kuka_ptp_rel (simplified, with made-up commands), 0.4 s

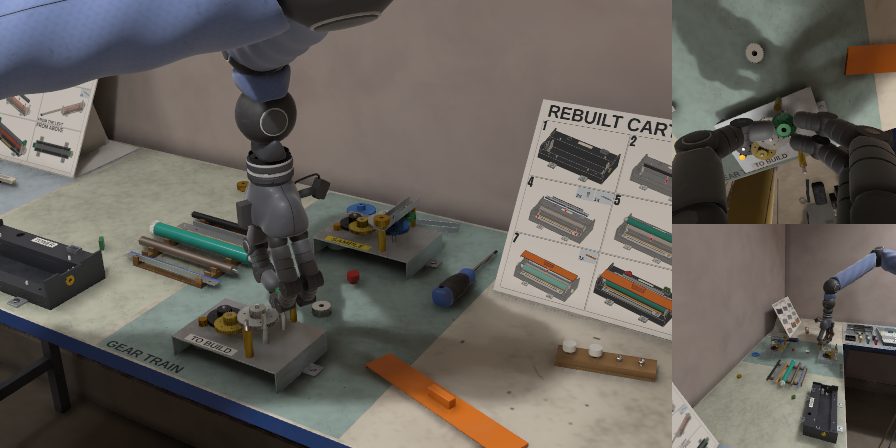R joints 112 47 -125 124 -67 1 -100, 617 -270 85, 1 0 -100, -11 -99 0, 19, tips 0 -23 159, 15 20 160, -15 18 160. Torso joints 697. Base. Camera 30 -1209 727, 53 73 -44, 80 -60 -4

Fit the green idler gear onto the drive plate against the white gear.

PTP_REL {A1 -0.14, A2 -0.09, A3 0.00, A4 -0.04, A5 0.07, A6 -0.11, A7 0.04}
GRIP(4.7)
